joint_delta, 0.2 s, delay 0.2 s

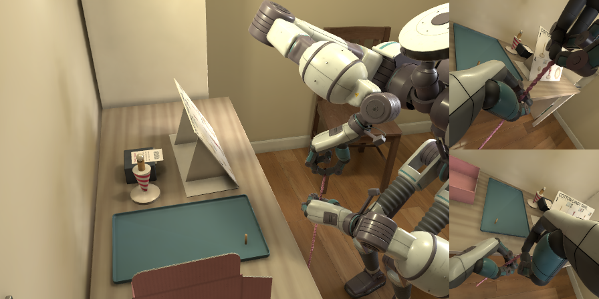R joints 153 20 -101 127 91 -105 145, 544 22 1005, -1 0 -100, 73 -69 0, 0, tips 24 47 134, 28 66 136, 9 55 81. L joints 57 44 -28 125 94 -56 35, 540 8 885, -48 -75 -45, -84 54 0, 0, tips 22 -51 153, 34 -63 155, 9 -63 155. Torso joints 318. Base. Camera 1269 715 1759, -40 -71 -57, -87 50 0

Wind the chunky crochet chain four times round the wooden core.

Rt501505497i501495498m500499501 Lt501492497i499505499m500504498 B500500500
